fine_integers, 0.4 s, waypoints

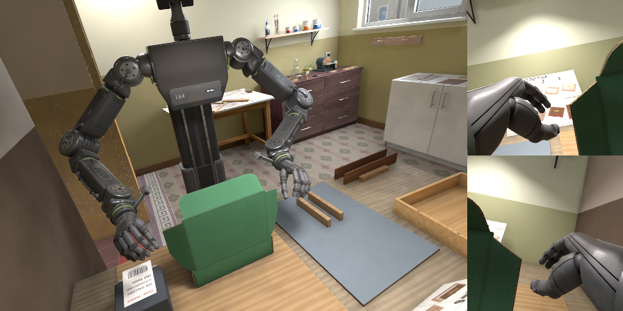R 564 -259 1023, 60 49 -63, 79 -25 56, 27, tips 13 19 104, 17 58 105, 3 59 105, -11 60 103, -23 62 92. L 550 129 1023, 63 -44 -63, -77 -30 -56, 28, tips 13 -19 104, 18 -59 105, 3 -59 105, -11 -60 102, -23 -62 92. Base. Camera 1050 -178 1442, -86 27 -43, 35 93 -13
56414,-25943,102291,20509,18938,13239,2680,1309,1888,10435,1745,5760,10514,339,5898,10518,-1056,5994,10255,-2318,6188,9210,54979,12863,102275,-20912,18056,-12992,2753,1265,-1926,10447,1771,-5935,10512,337,-5942,10532,-1059,-6048,10230,-2328,-6180,9176,0,0,0

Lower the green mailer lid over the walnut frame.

57585,-24345,102375,18142,20719,11326,2854,1308,1845,10448,1748,5930,10484,339,6003,10514,-1059,5987,10259,-2297,6238,9210,56252,11415,102348,-18699,19874,-11069,2796,1247,-1878,10455,1768,-5991,10511,335,-5956,10532,-1062,-6042,10233,-2308,-6132,9174,5,21,1
